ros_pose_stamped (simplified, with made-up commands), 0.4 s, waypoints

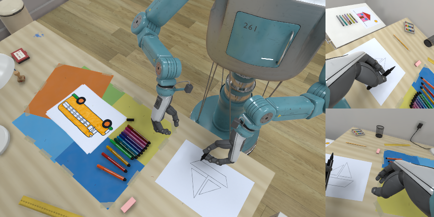R 471 -188 119, 2 47 -88, 85 -47 -24, 24, tips 15 28 124, 21 66 126, 4 67 125. L 522 -36 127, 24 -79 -56, -53 -59 61, 6, tips 15 -36 124, 22 -56 125, 4 -57 125. Camera 850 -40 875, -49 -23 -84, -40 92 -2
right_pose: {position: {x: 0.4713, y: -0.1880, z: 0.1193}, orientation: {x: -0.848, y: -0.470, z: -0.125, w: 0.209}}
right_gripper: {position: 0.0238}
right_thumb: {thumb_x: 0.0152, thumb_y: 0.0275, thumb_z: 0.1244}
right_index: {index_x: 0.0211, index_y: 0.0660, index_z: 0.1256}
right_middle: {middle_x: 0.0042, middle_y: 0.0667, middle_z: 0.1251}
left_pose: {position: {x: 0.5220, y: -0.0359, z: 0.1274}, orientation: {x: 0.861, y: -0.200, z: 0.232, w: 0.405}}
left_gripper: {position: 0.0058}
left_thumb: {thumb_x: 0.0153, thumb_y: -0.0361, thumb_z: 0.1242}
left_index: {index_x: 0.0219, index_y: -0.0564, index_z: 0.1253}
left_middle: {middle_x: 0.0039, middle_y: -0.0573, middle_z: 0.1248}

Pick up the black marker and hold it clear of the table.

right_pose: {position: {x: 0.4693, y: -0.2384, z: 0.1105}, orientation: {x: -0.789, y: -0.589, z: -0.089, w: 0.150}}
right_gripper: {position: 0.0239}
right_thumb: {thumb_x: 0.0153, thumb_y: 0.0272, thumb_z: 0.1245}
right_index: {index_x: 0.0211, index_y: 0.0661, index_z: 0.1260}
right_middle: {middle_x: 0.0046, middle_y: 0.0661, middle_z: 0.1245}
left_pose: {position: {x: 0.5229, y: -0.0383, z: 0.1411}, orientation: {x: 0.811, y: -0.342, z: 0.258, w: 0.398}}
left_gripper: {position: 0.0000}
left_thumb: {thumb_x: 0.0172, thumb_y: -0.0558, thumb_z: 0.1164}
left_index: {index_x: 0.0205, index_y: -0.0441, index_z: 0.1202}
left_middle: {middle_x: 0.0043, middle_y: -0.0509, middle_z: 0.1220}
